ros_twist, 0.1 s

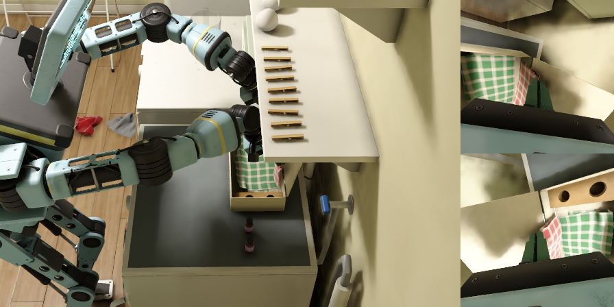R 738 -20 142, 54 0 -84, -84 1 -54, 3. L 736 209 140, 54 -1 -84, 84 -1 54, 3. Base. Camera 539 -1135 1359, 3 68 -73, 100 -3 2

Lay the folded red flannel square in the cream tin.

right_twist: {linear: {x: -0.124, y: -0.004, z: -0.104}, angular: {x: 0.01, y: 0.46, z: 0.00}}
right_gripper: {position: 0.006}
left_twist: {linear: {x: -0.129, y: -0.009, z: -0.100}, angular: {x: 0.00, y: 0.46, z: -0.01}}
left_gripper: {position: 0.006}
cmd_vel: {linear: {x: 0.000, y: 0.000}, angular: {z: 0.00}}
